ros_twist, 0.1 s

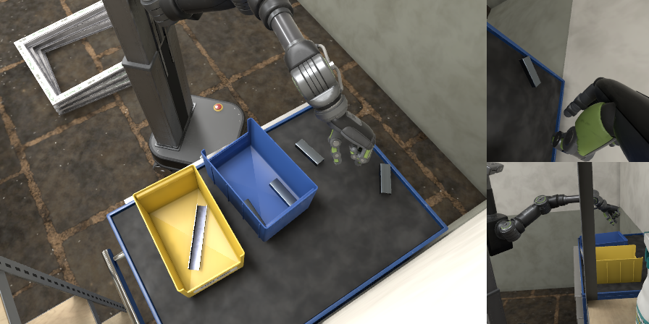R 595 -482 155, 5 -50 -86, 99 14 -3, 17, tips 17 27 113, 18 71 113, 7 50 70, -12 46 63, -26 44 58. Camera 473 -899 908, -12 43 -90, 97 24 -1

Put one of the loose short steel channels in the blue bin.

twist: {linear: {x: 0.185, y: 0.117, z: -0.015}, angular: {x: -0.16, y: -0.09, z: 0.01}}
gripper: {position: 0.021}
thumb: {thumb_x: 0.000, thumb_y: 0.000, thumb_z: 0.000}
index: {index_x: 0.000, index_y: 0.000, index_z: 0.000}
middle: {middle_x: 0.000, middle_y: 0.000, middle_z: 0.000}
ring: {ring_x: 0.000, ring_y: 0.000, ring_z: 0.000}
little: {little_x: 0.000, little_y: 0.000, little_z: 0.000}
